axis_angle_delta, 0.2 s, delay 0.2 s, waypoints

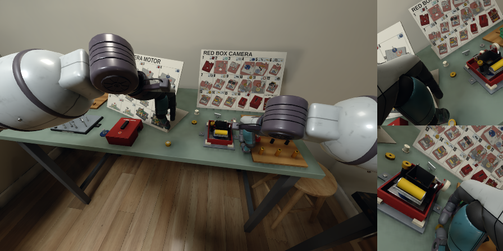R 674 -141 14, 4 0 -100, 100 0 4, 1, tips 24 41 134, 27 70 136, 9 54 83. L 641 138 126, 3 -10 -99, -99 12 -5, 11, tips 22 -36 153, 23 -80 154, 8 -54 93. Base. Head 9 39. Camera 263 13 421, 77 12 -63, 15 -99 0

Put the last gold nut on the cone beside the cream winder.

right position: 0.2 0.2 6.4; gripper: 0.0; thumb: 0.0 0.4 -0.2; index: 0.0 -0.4 -0.2; middle: 0.0 0.1 -0.3
left position: 0.0 0.0 -0.2; gripper: 1.1; thumb: 0.0 0.0 0.0; index: 0.0 0.0 0.0; middle: 0.0 0.0 0.0
base: 0.0 0.0 0.1
head: -0.7 0.0
